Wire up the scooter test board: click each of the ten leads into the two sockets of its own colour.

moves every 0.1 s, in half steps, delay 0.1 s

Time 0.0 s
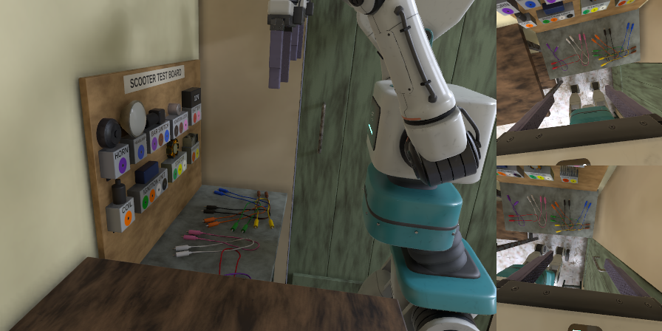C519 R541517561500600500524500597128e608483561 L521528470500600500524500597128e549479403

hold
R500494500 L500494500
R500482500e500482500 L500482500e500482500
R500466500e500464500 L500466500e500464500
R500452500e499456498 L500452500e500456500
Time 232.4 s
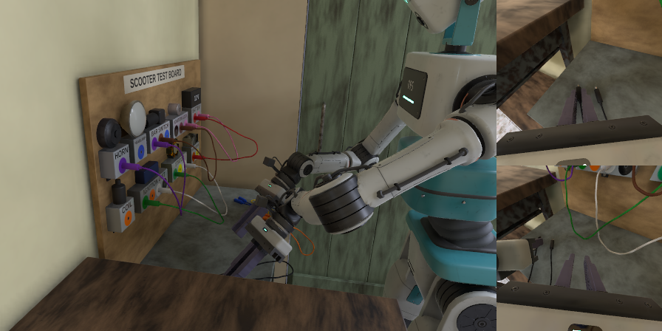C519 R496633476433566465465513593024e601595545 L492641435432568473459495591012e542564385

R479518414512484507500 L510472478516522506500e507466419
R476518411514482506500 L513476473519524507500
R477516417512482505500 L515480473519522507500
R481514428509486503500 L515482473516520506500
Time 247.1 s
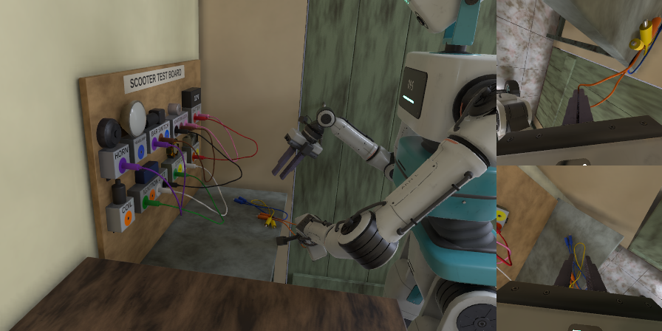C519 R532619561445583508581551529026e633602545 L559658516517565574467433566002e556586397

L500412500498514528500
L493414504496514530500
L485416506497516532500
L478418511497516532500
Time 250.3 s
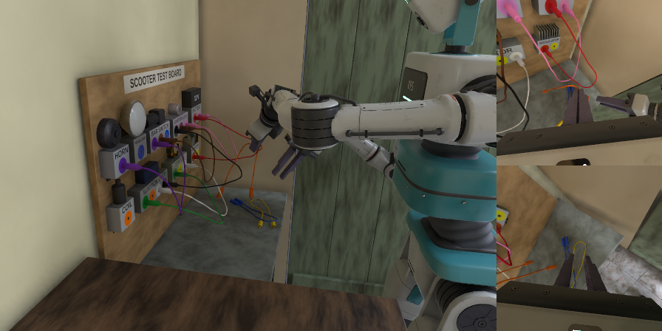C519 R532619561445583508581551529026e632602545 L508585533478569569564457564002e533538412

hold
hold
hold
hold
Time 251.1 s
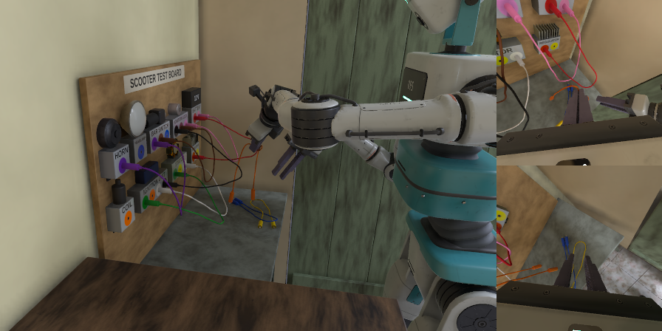C519 R532619561445583508581551529026e632602545 L508585533478569569564457564002e533538412

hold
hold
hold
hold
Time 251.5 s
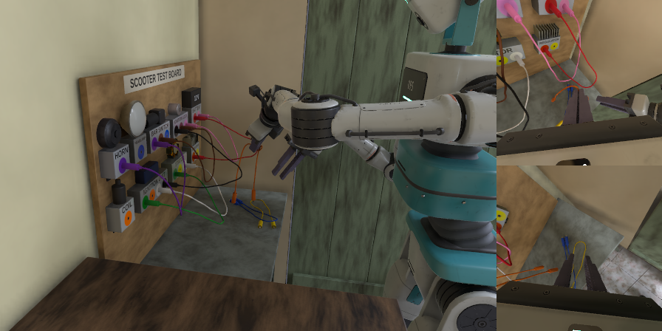C519 R532619561445583508581551529026e632602545 L509585533478569569564457564002e533538412

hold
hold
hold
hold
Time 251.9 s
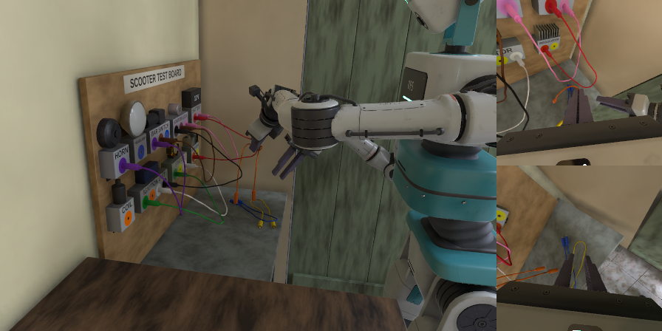C519 R532619561445583508581551529026e632602545 L509585533478569569564457564002e533538412

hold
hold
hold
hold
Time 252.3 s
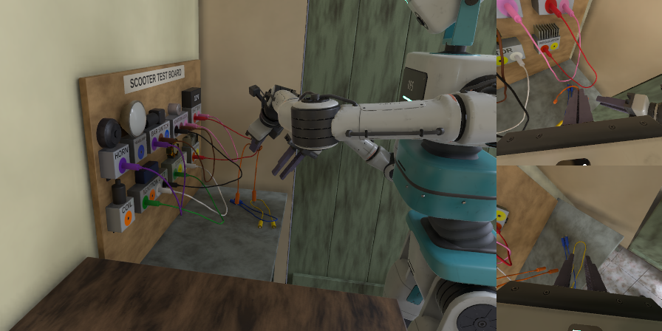C519 R532619561445583508581551529026e632602545 L509585533478569569564457564002e533538412

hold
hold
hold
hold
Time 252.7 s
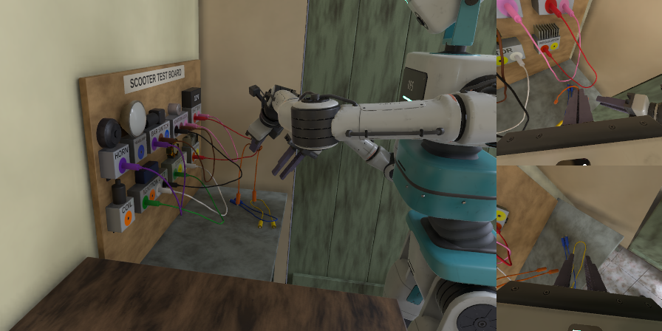C519 R532619561445583508581551529026e632602545 L509585533478569569564457564002e533538412

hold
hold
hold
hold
R496508501501494496500 L507500489498500501500
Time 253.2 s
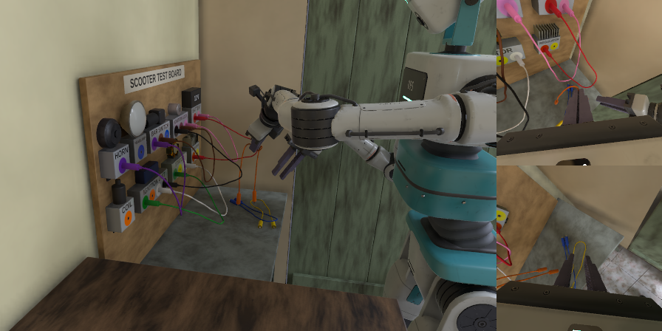C519 R532619561445583508581551529026e632602545 L509585533478569569564457564002e533538412

R491516505503488491500 L515500479497502503500
R486522508506482486500 L521502471495502504500
R482526510508476483500 L528502467495504504500
R482528510507472481500 L531502457493504506500
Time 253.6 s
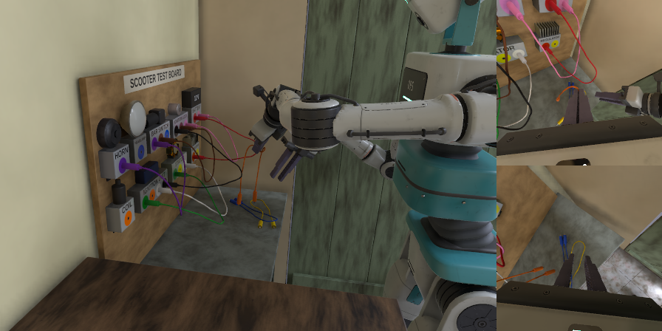C519 R529623563451587505581543540026e627599551 L512585528477571567566460564002e532537407

R484528509509470481500 L537502447492504507500
R484526509509470481500 L537504435488506510500
R484526509508470479500 L534504425486508510500
R484526509508470479500 L527504415484508511500e501476441
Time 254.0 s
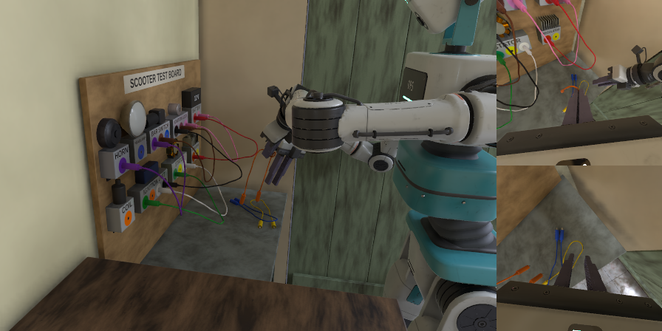C519 R526629565465594502575527560026e617595558 L520586516474573563571470564002e532534396

R482526510509470481500 L516504408483508513500e505470438
R482526510509470481500 L505506403483508513500e509474433
R484526509509470481500 L492506402483508513500e514476427
R482526510509472481500 L477506402481510514500
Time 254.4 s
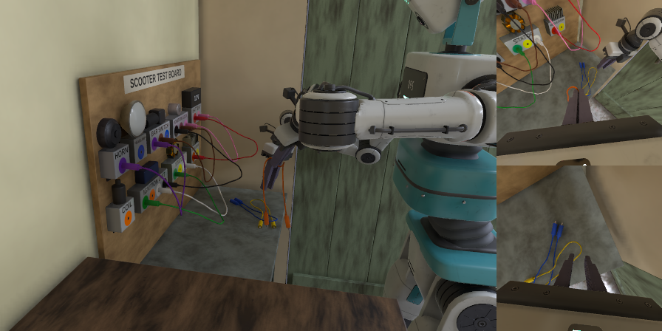C519 R522635567480598501562512578026e606589561 L523587495470577556577485562002e534529381

R483526511508476483500 L468506405481510514500
R486522508505482488500 L459506410481510514500
R489516505504488493500 L454504414481510514500
R494508502503494495500 L446504416482508516500e526478448
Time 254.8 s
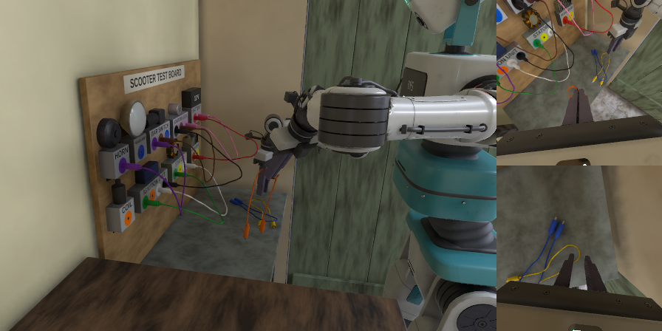C519 R518640569491600504549501587026e598586561 L515588475465581548582502557002e539526366

R498502501 L441504420482508516500e525482457
L434502426482508516500e522492462
L431502429482508516500e520492469
L430504431484508515500
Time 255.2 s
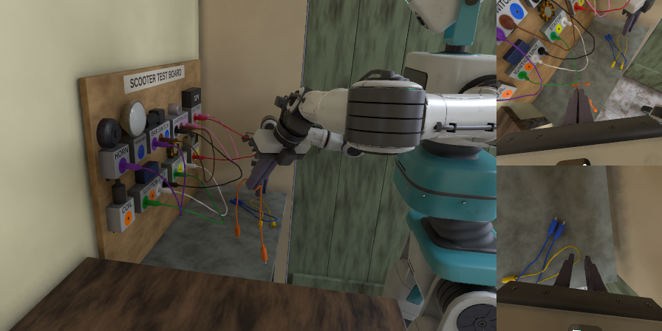C519 R518641569492600504548500588026e597585561 L502589457458582539584519550002e544523357

L429502436485508513500
L432502441485506513500
L438502447487506512500
L447502453490506509500
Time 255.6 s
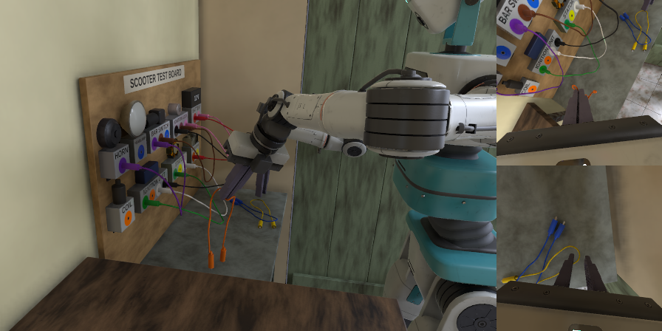C519 R518641569492600504548500588026e597585561 L486589443452582532584533542002e547523353

L455502459492504507500
L461500466493502506500
L469500472495502506500e503494497
L477500478495502504500
